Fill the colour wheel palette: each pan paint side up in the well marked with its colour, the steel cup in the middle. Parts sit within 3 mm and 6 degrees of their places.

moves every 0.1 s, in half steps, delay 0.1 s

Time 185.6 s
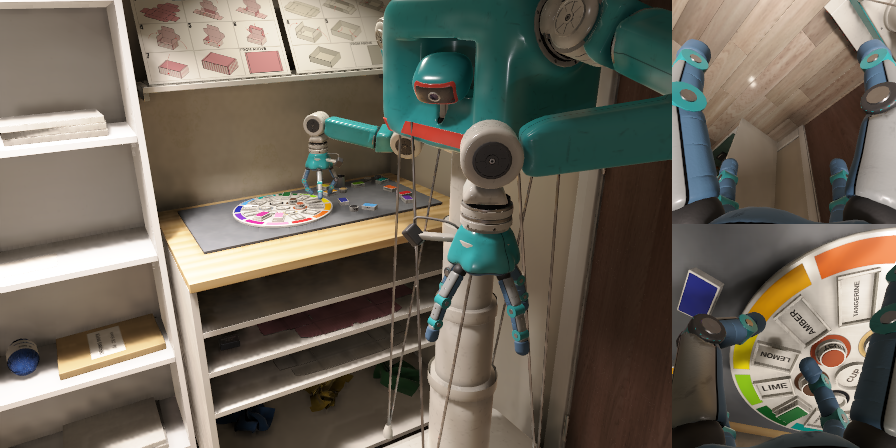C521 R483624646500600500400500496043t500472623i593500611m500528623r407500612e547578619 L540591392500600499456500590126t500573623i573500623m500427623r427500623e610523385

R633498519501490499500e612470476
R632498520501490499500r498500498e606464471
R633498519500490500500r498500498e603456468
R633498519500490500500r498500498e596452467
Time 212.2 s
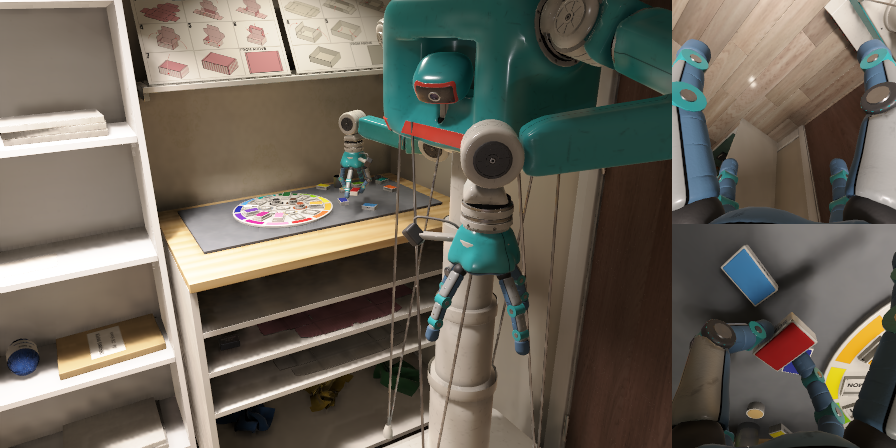C521 R504624644500600500403500524025t500480623i590500613m500519623r410500614e565578604 L540591392499600499456500590126t500573623i573500623m500427623r427500623e610523385

R387498435499442501500
R388498436499444501500e416514519
R391500439500444500500e412512515
R408510448500452500500
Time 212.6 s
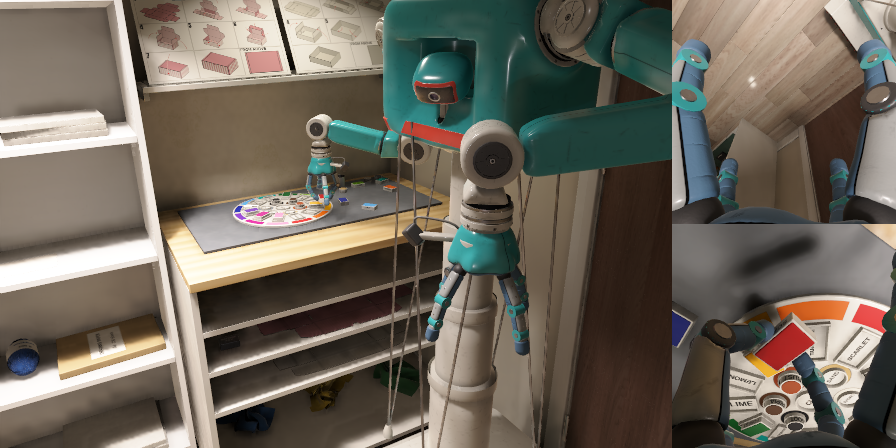C521 R479624629500600500402500479025t500480623i590500613m500519623r410500614e549581610 L540591392499600499456500590126t500573623i573500623m500427623r427500623e610524385

R428520460500464500500
R456520474500476500500
R479516487499488501500
hold
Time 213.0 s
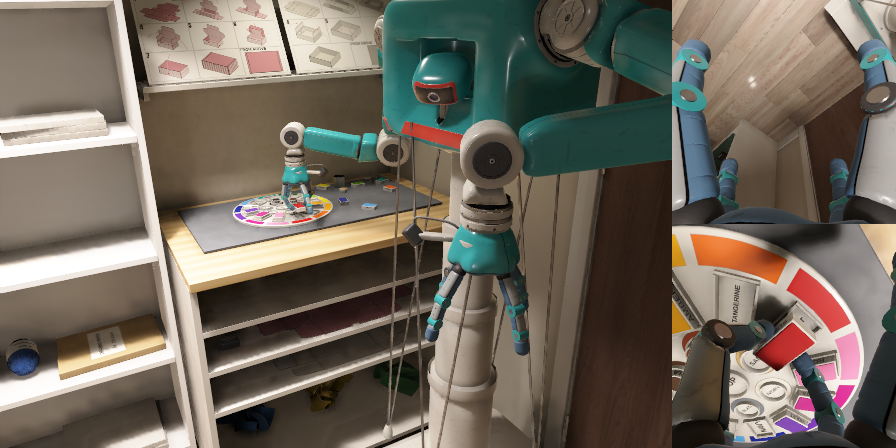C521 R463628620500600500412500452025t500480623i590500613m500519623r410500614e535581612 L540591392500600499456500590126t500573623i573500623m500427623r427500623e610524385

hold
hold
R497502500
R496508499
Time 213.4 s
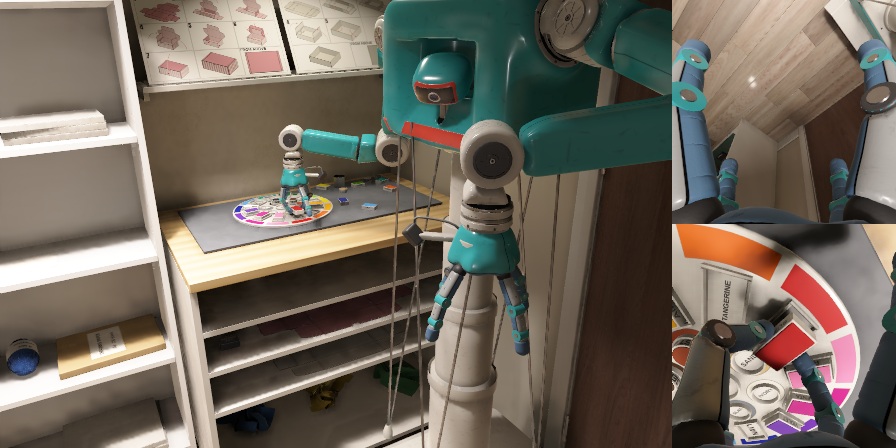C521 R462629620500600500413500451025t500480623i590500613m500519623r410500614e535581612 L540591392500600499456500590126t500573623i573500623m500427623r427500623e610524385

R497510500
R499512501
R501510501
R503506500
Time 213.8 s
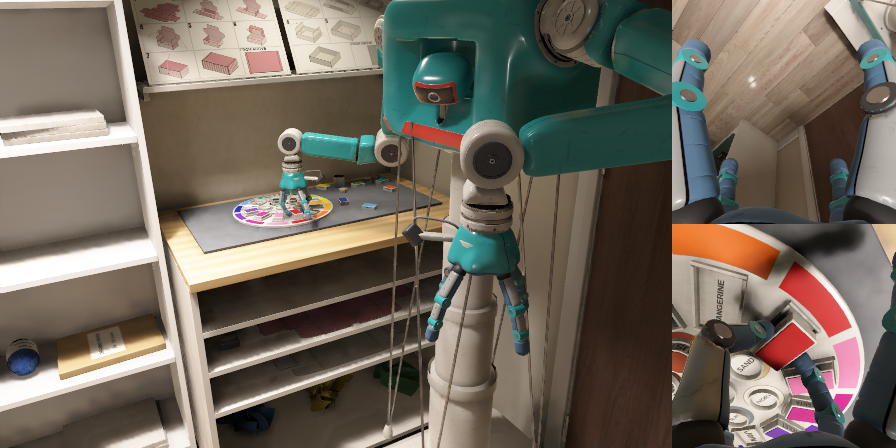C521 R462632620500600500413500451025t500480623i590500613m500519623r410500614e534582611 L540591392499600499456500590126t500573623i573500623m500427623r427500623e610524385

R500504500
R500502500
R500502500
hold
Rm500498500
Rt500501500m500499500
R500500500t500499500m500501500
Rt500497500m500502500
R500496500t500496500m500503500
